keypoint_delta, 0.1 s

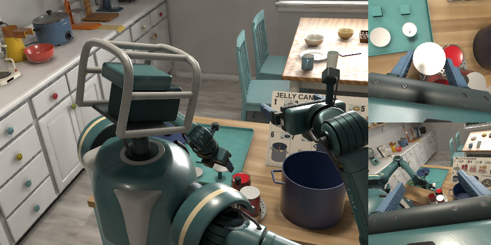R 198 423 766, -19 24 95, 98 -1 20, 110. L 67 861 1154, 33 85 42, 79 0 -61, 65. Base. Camera 1876, -4 51 86, 100 8 0

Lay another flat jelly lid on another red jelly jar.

R500500500499500500499500500 L503500493497500502504500497 B500500500
